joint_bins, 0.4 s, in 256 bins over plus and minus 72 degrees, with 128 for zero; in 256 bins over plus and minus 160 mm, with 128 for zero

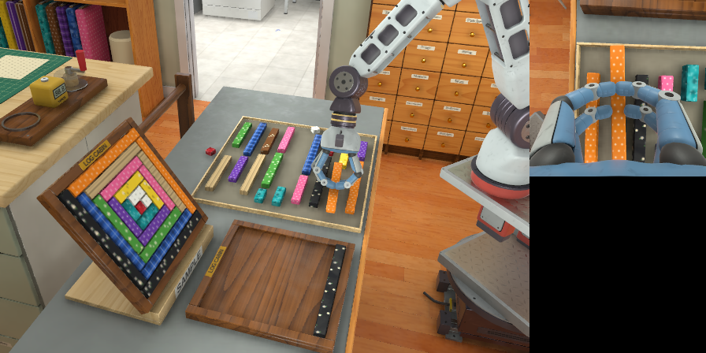R joints 25 23 119 42 38 -17, 807 -116 47, 29 32 -90, 75 -67 1, 0, tips 18 -8 131, 18 4 131, -18 16 131, -18 -16 131. Torso joints 290. Base. Camera 1444 629 758, -42 -70 -58, -87 50 2

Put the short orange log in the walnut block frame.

123 134 112 117 144 121 0 128 128 128 128 129 128 128 128 128 128 128 128 128 128 128 128
